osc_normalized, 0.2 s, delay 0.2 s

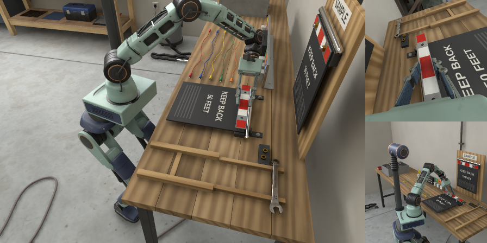R 526 193 80, 17 -73 -66, -98 -22 0, 39. Base. Camera 696 -689 750, -35 65 -67, 89 46 -1

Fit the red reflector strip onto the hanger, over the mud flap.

[-0.013, 0.035, -0.014, 0.000, 0.000, 0.000, 0.59, 0.000, 0.000, 0.000]
